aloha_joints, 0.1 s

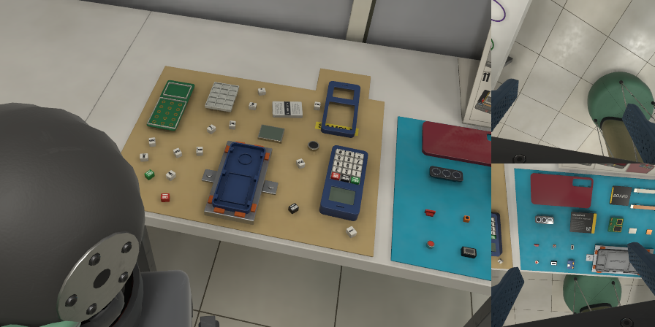R joints 93 23 -72 84 -90 108 -119, 852 -19 1110, 0 0 -100, 0 -100 0, 110. L joints 2 83 25 130 102 -115 41, 477 517 1085, 0 0 -100, 0 -100 0, 110. Torso joints 580. Base. Camera 363 445 1458, 64 -7 -77, -8 -100 2
[0.033, 1.448, 0.436, 2.268, 1.780, -2.003, 0.718, 1.00, 1.617, 0.398, -1.265, 1.459, -1.571, 1.892, -2.074, 1.00, 0.580, 0.000, 0.000, 0.000]

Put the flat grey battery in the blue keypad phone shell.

[0.033, 1.449, 0.436, 2.268, 1.780, -2.003, 0.718, 1.00, 1.614, 0.402, -1.262, 1.491, -1.561, 1.895, -2.045, 1.00, 0.580, 0.011, -0.004, 0.000]
